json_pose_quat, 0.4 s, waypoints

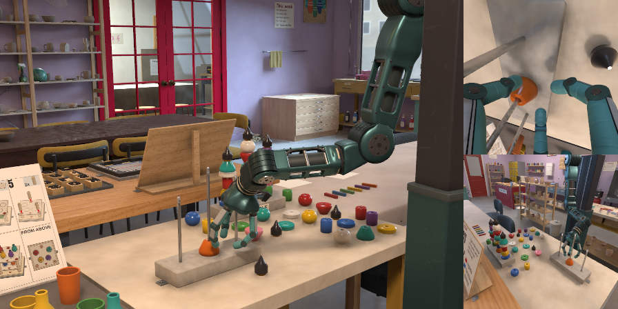R 289 360 78, 21 23 -95, -96 23 -16, 51, tips 0 -38 152, 21 12 149, -33 19 152. Base. Camera -886 930 549, 88 -44 -19, -45 -89 -1
{"arm": {"position": [0.289, 0.360, 0.078], "rotation": [0.159, -0.620, 0.768, 0.024], "gripper": 0.051, "thumb": [0.000, -0.038, 0.152], "index": [0.021, 0.012, 0.149], "middle": [-0.033, 0.019, 0.152]}, "base": [0.000, 0.000, 0.000]}

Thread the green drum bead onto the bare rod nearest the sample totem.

{"arm": {"position": [0.285, 0.284, 0.128], "rotation": [0.155, -0.560, 0.814, 0.013], "gripper": 0.075, "thumb": [0.000, -0.046, 0.152], "index": [0.038, 0.022, 0.152], "middle": [-0.041, 0.023, 0.152]}}
